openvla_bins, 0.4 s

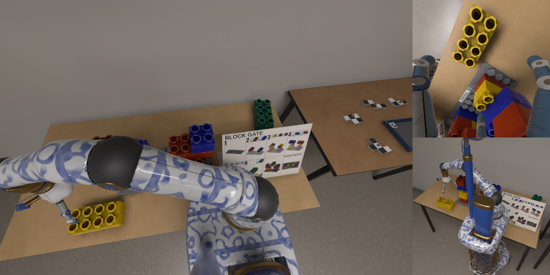R -466 209 592, 0 50 87, -18 -85 49, 142, tips 0 -92 140, 79 46 140, -80 46 140. Base. Head -8 60. Camera 859, 0 -50 -87

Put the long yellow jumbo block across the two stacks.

109 182 168 129 127 127 255 128 128 128 128 128 128 128 128 128 128 128 128 128 128
